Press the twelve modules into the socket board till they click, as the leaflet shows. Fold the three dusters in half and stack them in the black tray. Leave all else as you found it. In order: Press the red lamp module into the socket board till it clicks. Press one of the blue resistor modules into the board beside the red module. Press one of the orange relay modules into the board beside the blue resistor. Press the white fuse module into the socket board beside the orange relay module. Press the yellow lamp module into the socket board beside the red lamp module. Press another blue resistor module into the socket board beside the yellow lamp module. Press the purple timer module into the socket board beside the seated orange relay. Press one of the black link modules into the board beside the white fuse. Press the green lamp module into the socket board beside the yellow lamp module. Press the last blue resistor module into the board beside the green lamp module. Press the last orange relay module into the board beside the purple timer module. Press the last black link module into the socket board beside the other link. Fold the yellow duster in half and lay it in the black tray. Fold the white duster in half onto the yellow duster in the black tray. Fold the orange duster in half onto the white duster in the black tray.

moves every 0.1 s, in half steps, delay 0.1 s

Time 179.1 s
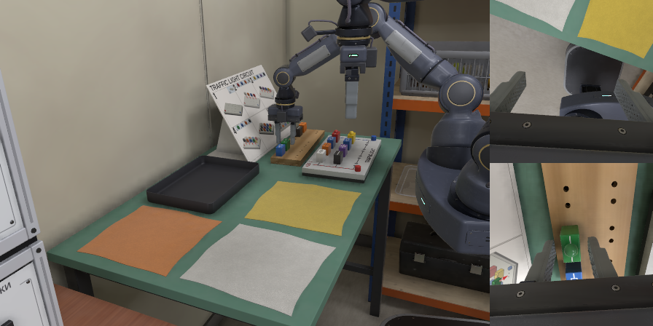C521 R535625618500600500592500461040e599524601 L557558474500600500520500598110e624494434

hold
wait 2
R500498498500500500460
hold
hold
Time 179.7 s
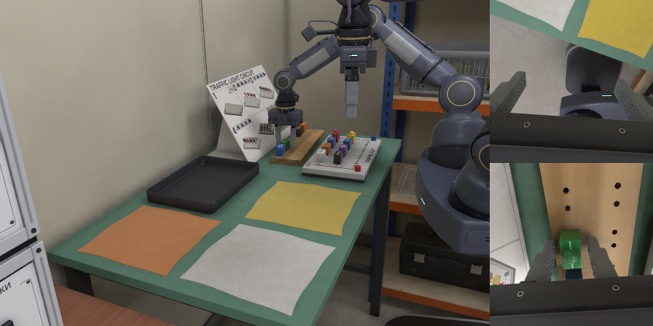C521 R535627618500600500592500461040e598525601 L557558474500600500520500598110e624494434

hold
hold
hold
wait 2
R502488500
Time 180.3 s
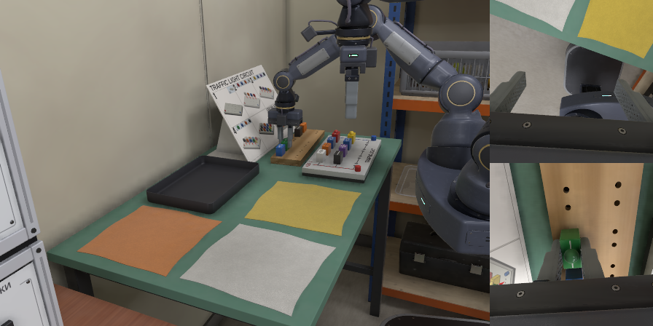C521 R535627618500600500592500461021e598525601 L557558474500600500520500598110e624494434

R502476500
R502462498
R502452498
R502440500
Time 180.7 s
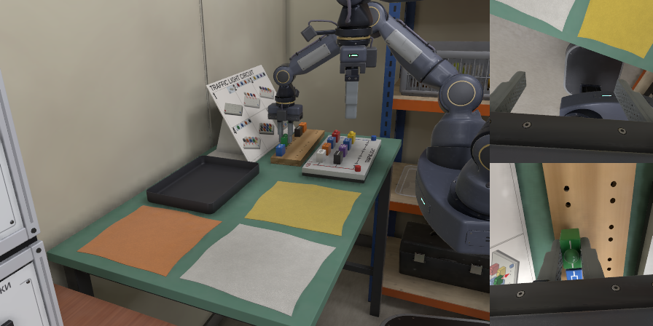C521 R535622618500600500592500461021e600523601 L557558474500600500520500598110e624494434

R506430501
R524432498
R544444498
R566464501e558460504
